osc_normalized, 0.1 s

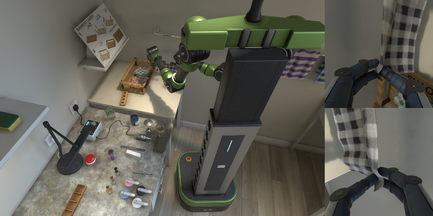R 623 203 158, 81 -23 -54, 52 -15 84, 0, tips 0 -10 143, 12 6 145, -12 7 145. L 679 401 159, 80 -23 -55, -53 15 -83, 0, tips 0 6 143, 12 -8 146, -12 -7 145. Base. Camera -855 403 1219, 68 -2 -73, -2 -100 0

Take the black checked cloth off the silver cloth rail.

[0.011, 0.001, -0.021, 0.000, 0.000, 0.000, 1.00, 0.000, 0.000, 0.000, 0.000, 0.000, 0.000, 0.000, 0.000, 0.000, 0.012, -0.001, -0.022, 0.000, 0.000, 0.000, 1.00, 0.000, 0.000, 0.000, 0.000, 0.000, 0.000, 0.000, 0.000, 0.000, 0.000, 0.000, 0.000]
